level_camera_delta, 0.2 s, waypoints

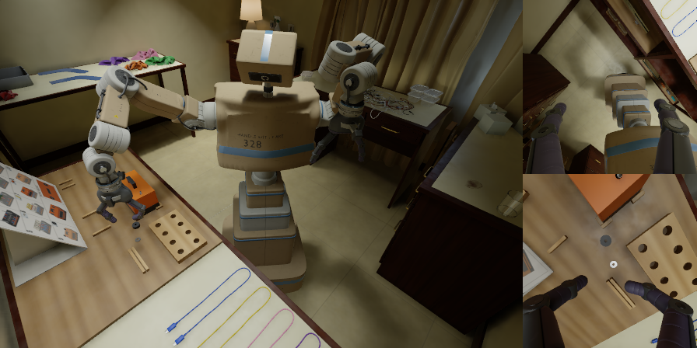R -418 645 539, -1 100 1, 100 1 8, 51, tips 0 -40 141, 0 27 131. L 237 443 616, 0 100 0, -100 0 -9, 126, tips 0 75 146, 0 -74 147. Base. Camera 1556, 1 64 77, 100 -2 0

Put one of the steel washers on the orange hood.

R509548496499500499486t500511490i500495500 L500500500500500500500 B500500500
